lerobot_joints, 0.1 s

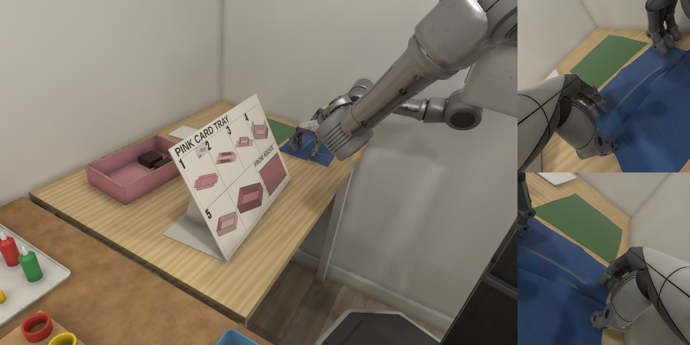R joints 14 20 -20 81 17 -50 12, 645 -282 26, 2 1 -100, 98 19 2, 49, tips 13 18 134, 25 83 135, 6 83 135, -11 83 131. L joints 36 0 -71 63 -6 -68 87, 593 -107 28, 3 0 -100, -100 -6 -3, 48, tips 13 -19 134, 25 -83 135, 6 -83 135, -12 -82 131. Torso joints 940. Base. Camera -43 835 630, 57 -62 -54, -70 -71 7
{"right_j1.pos": 14.3, "right_j2.pos": 20.4, "right_j3.pos": -20.3, "right_j4.pos": 81.2, "right_j5.pos": 16.9, "right_j6.pos": -49.9, "right_j7.pos": 11.8, "right_grip.pos": 47, "right_thumb_x.pos": 13.2, "right_thumb_y.pos": 18.2, "right_thumb_z.pos": 134.3, "right_index_x.pos": 24.7, "right_index_y.pos": 83.3, "right_index_z.pos": 135.5, "right_middle_x.pos": 6.3, "right_middle_y.pos": 83.1, "right_middle_z.pos": 135.2, "right_ring_x.pos": -11.3, "right_ring_y.pos": 83.3, "right_ring_z.pos": 131.2, "left_j1.pos": 36.0, "left_j2.pos": -0.5, "left_j3.pos": -71.5, "left_j4.pos": 62.9, "left_j5.pos": -5.8, "left_j6.pos": -67.9, "left_j7.pos": 86.8, "left_grip.pos": 46, "left_thumb_x.pos": 13.4, "left_thumb_y.pos": -19.2, "left_thumb_z.pos": 134.2, "left_index_x.pos": 25.1, "left_index_y.pos": -83.0, "left_index_z.pos": 135.3, "left_middle_x.pos": 6.1, "left_middle_y.pos": -82.9, "left_middle_z.pos": 134.9, "left_ring_x.pos": -11.6, "left_ring_y.pos": -81.7, "left_ring_z.pos": 131.4, "t1.pos": 940.1, "forward.pos": 0.0, "left.pos": 0.0, "turn_left.pos": 0.0}

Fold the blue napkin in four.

{"right_j1.pos": 14.3, "right_j2.pos": 20.4, "right_j3.pos": -20.3, "right_j4.pos": 81.2, "right_j5.pos": 16.9, "right_j6.pos": -49.9, "right_j7.pos": 11.8, "right_grip.pos": 46, "right_thumb_x.pos": 13.9, "right_thumb_y.pos": 19.8, "right_thumb_z.pos": 134.3, "right_index_x.pos": 24.7, "right_index_y.pos": 81.6, "right_index_z.pos": 135.5, "right_middle_x.pos": 6.3, "right_middle_y.pos": 81.8, "right_middle_z.pos": 135.2, "right_ring_x.pos": -11.3, "right_ring_y.pos": 82.2, "right_ring_z.pos": 131.3, "left_j1.pos": 36.0, "left_j2.pos": -0.6, "left_j3.pos": -71.5, "left_j4.pos": 62.7, "left_j5.pos": -5.8, "left_j6.pos": -67.8, "left_j7.pos": 86.8, "left_grip.pos": 47, "left_thumb_x.pos": 13.1, "left_thumb_y.pos": -18.4, "left_thumb_z.pos": 134.2, "left_index_x.pos": 25.1, "left_index_y.pos": -83.5, "left_index_z.pos": 135.2, "left_middle_x.pos": 6.1, "left_middle_y.pos": -83.4, "left_middle_z.pos": 134.9, "left_ring_x.pos": -11.6, "left_ring_y.pos": -84.1, "left_ring_z.pos": 131.5, "t1.pos": 940.1, "forward.pos": -0.1, "left.pos": 0.0, "turn_left.pos": 0.0}
